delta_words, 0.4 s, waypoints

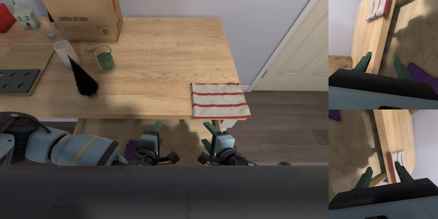R 153 546 234, -25 52 82, 0 -84 54, 64. L -19 543 237, 25 51 82, 1 85 -53, 64. Base. Head 0 58. Camera 1335, 0 85 53, 100 0 0

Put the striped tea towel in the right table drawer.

R right 0 L right 0 B499435500
